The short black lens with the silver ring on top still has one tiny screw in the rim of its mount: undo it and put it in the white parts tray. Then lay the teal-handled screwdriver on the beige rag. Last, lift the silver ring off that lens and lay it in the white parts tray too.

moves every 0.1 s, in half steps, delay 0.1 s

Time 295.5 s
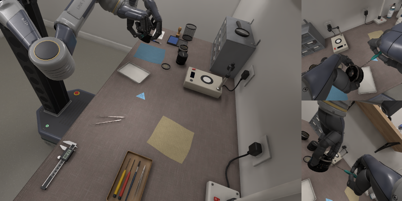C548 R510583410541589482591459504000t518535607i519554608m507545564r490543557l478542552e446574346 L513591435467591473408475531055t516487624i524417625m505417625r490457555l478458551e487588515

hold
R497498499501502497500
R497498497503504497500
R496500500504506499500 Lt502458487
R496500501504504499500
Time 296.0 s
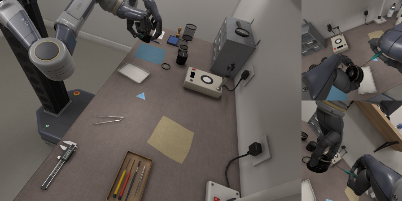C548 R510583410542589482590457500000t518535607i519554608m507545564r490543557l478542552e446575346 L513591435467591473408475531055t516487624i524417625m505417625r490457555l478458551e487588515

R498500501501502497500
R498500501
hold
hold
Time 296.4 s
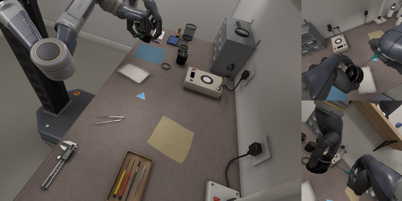C548 R510583410543589482590456499000t518535607i519554608m507545564r490543557l478542552e446575347 L513591435467591473408475531055t515487624i524417625m505417625r490457555l478458551e487588515

hold
hold
hold
hold
hold
R496498501
hold
R496498501
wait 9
R498500501
hold
hold
hold
hold
hold
R496500501
